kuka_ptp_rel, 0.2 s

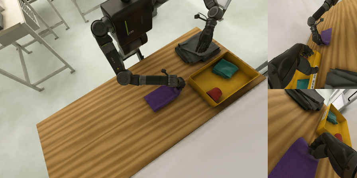R joints 53 7 -65 67 68 -66 -41, 465 71 848, 0 -10 -99, 2 99 -10, 0, tips 14 37 125, 19 53 126, 3 51 127, -12 47 121, -28 49 109. L joints 46 90 -59 113 126 -42 -57, 371 326 1012, 11 -18 -98, -52 83 -21, 52, tips 15 -13 124, 21 -81 125, 4 -81 125, -13 -81 122, -28 -83 110. Torso joints 372. Base. Camera 711 -333 1786, -41 12 -91, 54 83 -14

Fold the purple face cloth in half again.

R: PTP_REL {A1 -0.46, A2 1.95, A3 1.19, A4 2.47, A5 1.22, A6 -0.16, A7 -0.36}
R: GRIP(0.0)
L: GRIP(51.9)
